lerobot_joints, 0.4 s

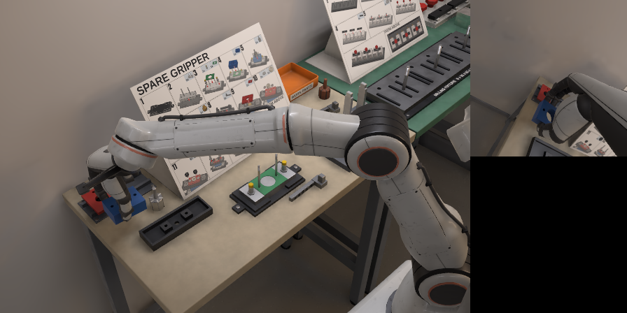R joints -41 23 79 -48 63 39, 638 397 85, 1 0 -100, 100 -4 1, 52, tips 22 29 176, 34 103 178, 9 103 178, -15 60 80, -31 59 72. Torso joints 345. Base. Camera -169 690 942, 58 -46 -67, -65 -76 -4
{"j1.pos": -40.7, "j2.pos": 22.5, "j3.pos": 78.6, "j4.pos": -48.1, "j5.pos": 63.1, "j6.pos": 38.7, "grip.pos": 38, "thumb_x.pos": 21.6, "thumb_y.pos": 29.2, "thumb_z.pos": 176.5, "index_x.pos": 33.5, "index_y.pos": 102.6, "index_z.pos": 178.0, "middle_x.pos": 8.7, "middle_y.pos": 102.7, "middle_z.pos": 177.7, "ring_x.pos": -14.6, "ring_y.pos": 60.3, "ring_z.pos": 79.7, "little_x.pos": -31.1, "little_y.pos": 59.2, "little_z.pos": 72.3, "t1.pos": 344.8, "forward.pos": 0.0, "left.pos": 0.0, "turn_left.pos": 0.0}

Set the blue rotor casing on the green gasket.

{"j1.pos": -40.7, "j2.pos": 22.3, "j3.pos": 76.8, "j4.pos": -48.0, "j5.pos": 65.3, "j6.pos": 36.7, "grip.pos": 28, "thumb_x.pos": 23.4, "thumb_y.pos": 54.1, "thumb_z.pos": 170.8, "index_x.pos": 32.7, "index_y.pos": 88.9, "index_z.pos": 175.3, "middle_x.pos": 8.1, "middle_y.pos": 90.2, "middle_z.pos": 173.7, "ring_x.pos": -14.9, "ring_y.pos": 60.8, "ring_z.pos": 79.3, "little_x.pos": -30.2, "little_y.pos": 58.9, "little_z.pos": 73.0, "t1.pos": 344.9, "forward.pos": 0.3, "left.pos": -0.1, "turn_left.pos": 0.0}
